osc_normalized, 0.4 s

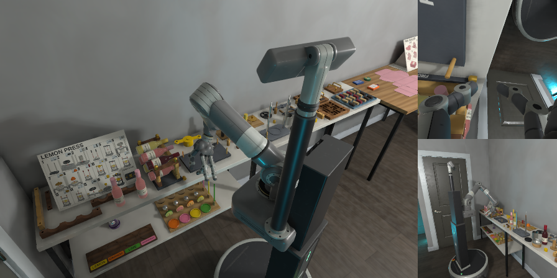R 515 34 876, 0 50 -87, -100 8 4, 35, tips 0 -30 176, 30 124 157, 0 28 178, -30 125 157. Base. Camera -285 716 1906, 56 -55 -62, -71 -70 -1

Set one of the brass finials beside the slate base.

[0.182, 0.129, -0.062, 0.093, -0.038, -0.390, 0.54, 0.000, 0.000, 0.000, 0.000, 0.000, 0.000, 0.000, 0.000, 0.000, 0.000, 0.000, 0.000, 0.000, 0.000, 0.000]
